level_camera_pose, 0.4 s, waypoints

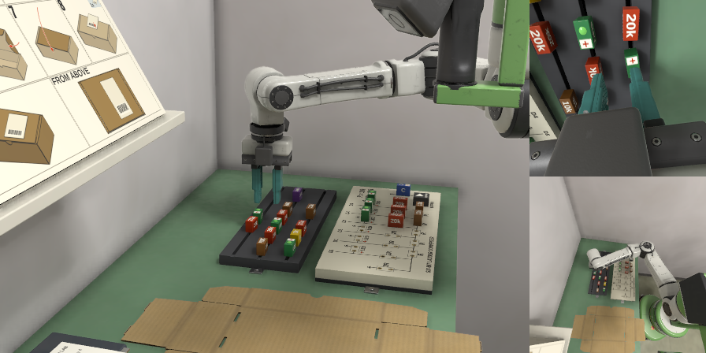R 5 481 1376, 1 100 0, -98 1 18, 29. Base. Camera 530, 0 30 95, 100 0 0
R501620594501600500402501518029 B500500500

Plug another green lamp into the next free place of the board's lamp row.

R497622594500600500401500517029
